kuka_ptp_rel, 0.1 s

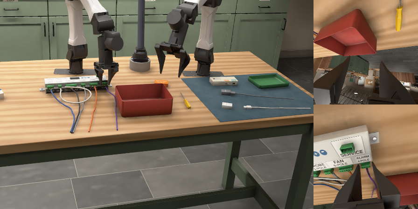R joints 31 -6 129 44 94 19, 270 -171 37, 24 6 -97, -20 98 1, 31. L joints 35 0 109 31 94 4, 392 82 135, 58 -31 -76, 48 88 1, 73. Camera 1971 -198 762, -89 13 -43, 12 99 6

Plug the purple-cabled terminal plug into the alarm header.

R: PTP_REL {A1 0.00, A2 -0.02, A3 -0.43, A4 0.46, A5 0.08, A6 0.00}
R: GRIP(34.6)
